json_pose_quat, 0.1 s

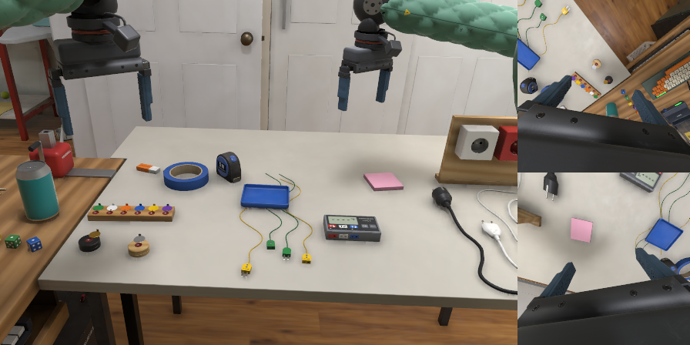R 726 -454 222, 0 0 -100, 0 100 0, 110. L 720 112 284, 0 0 -100, 0 100 0, 110. Camera 68 264 516, 74 -49 -46, -55 -84 2
{"right": {"position": [0.726, -0.454, 0.222], "rotation": [0.000, 0.000, -1.000, 0.000], "gripper": 0.110}, "left": {"position": [0.720, 0.112, 0.284], "rotation": [0.001, 0.000, -1.000, -0.001], "gripper": 0.110}}

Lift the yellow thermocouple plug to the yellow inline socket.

{"right": {"gripper": 0.070}, "left": {"gripper": 0.070}}
